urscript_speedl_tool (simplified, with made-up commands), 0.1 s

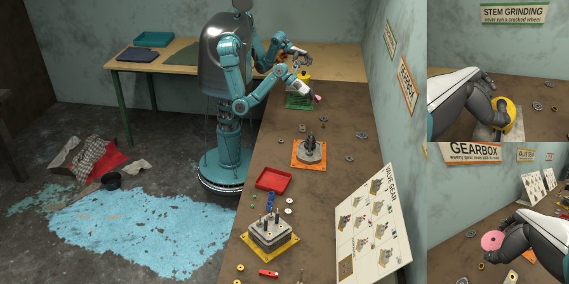R 464 890 1606, 69 71 14, 20 1 -98, 34, tips 15 13 124, 14 79 125, 6 45 62. L 472 863 1916, 16 76 -64, -97 0 -24, 23, tips 16 -20 106, 17 -73 107, 6 -44 74. Base. Camera 1086, -3 58 82, 100 5 0

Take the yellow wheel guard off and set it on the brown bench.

right: speedl(in_tool([0.000, 0.000, 0.000, 0.00, 0.00, 0.00]), a=5)
right: rq_move(204)
right: set_thumb([0.000, 0.000, 0.000])
right: set_index([0.000, 0.000, 0.000])
right: set_middle([0.000, 0.000, 0.000])
left: speedl(in_tool([-0.041, -0.008, 0.099, 0.00, 0.00, 0.00]), a=5)
left: rq_move(214)
left: set_thumb([0.012, -0.060, -0.014])
left: set_index([0.013, 0.052, -0.014])
left: set_middle([0.000, 0.000, -0.024])
set_base([0.000, 0.003, 0.00])
